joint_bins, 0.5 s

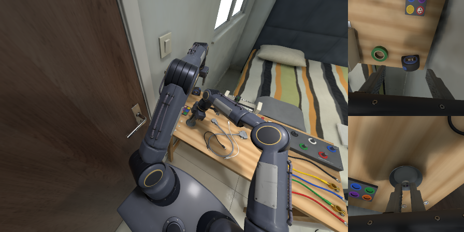R joints -26 78 35 51 -31 71 -74, 458 240 46, -22 26 -94, -77 -64 0, 14. L joints -14 45 -44 54 14 68 -12, 646 339 196, 26 4 -97, -13 99 0, 74. Torso joints 458. Camera 33 49 665, 48 39 -79, 63 -78 0

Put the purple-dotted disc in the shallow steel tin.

129 129 127 129 128 126 128 24 128 128 128 128 128 128 128 171 128
